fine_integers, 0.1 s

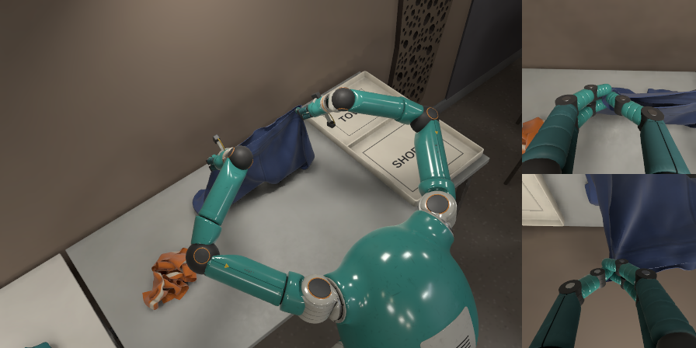R 655 -167 1118, 73 12 -68, -16 99 0, 0, tips 0 -2 145, 12 -2 144, -12 7 149. L 656 188 1113, 73 -1 -68, 0 -100 1, 0, tips 0 3 142, 12 -5 145, -12 -7 145. Base. Camera -383 630 2367, 55 -32 -77, -57 -82 -7
65505,-16686,111759,-1799,23083,832,0,0,-212,14493,1151,-177,14393,-1152,748,14855,65625,18781,111264,28703,84,12461,0,0,347,14214,1151,-474,14469,-1152,-671,14463,0,0,0

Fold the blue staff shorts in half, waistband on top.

63302,-16688,109613,-1826,23699,834,0,0,2311,12834,1152,-1668,13522,-1151,-1939,13439,63425,18787,109123,29078,59,11685,0,0,-1547,13019,1152,1103,13645,-1152,896,13649,-6,6,1
